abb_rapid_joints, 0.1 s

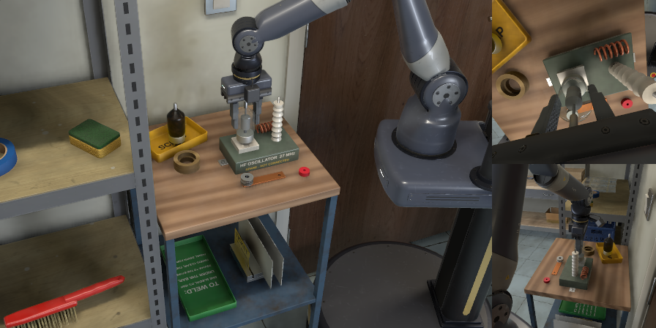R joints -4 34 85 1 61 72, 519 38 114, 0 1 -100, -92 -38 0, 45. Torso joints 514. Base. Camera 536 1278 954, -1 -79 -62, -100 0 2
MoveAbsJ [-4.4,34.4,84.5,0.6,61.2,71.7], vmax, fine, tool0;
g_MoveTo 44.7;
Set_torso [514.5];
Set_base [0.0,0.0,0.0];

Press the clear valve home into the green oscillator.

MoveAbsJ [-4.4,34.6,84.7,0.5,60.6,71.7], vmax, fine, tool0;
g_MoveTo 34.8;
